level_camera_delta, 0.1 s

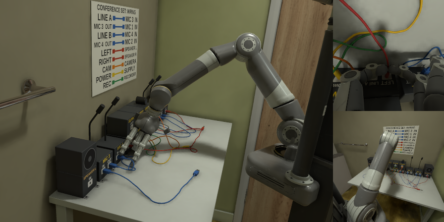R -97 544 1129, -35 94 -3, -23 -11 -97, 0, tips 0 -14 156, 30 112 167, 0 9 158, -30 110 168. Camera 574, 2 30 95, 100 -7 0

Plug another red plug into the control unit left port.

R491498502501499501522t500489503i500513489m500514502r500515488
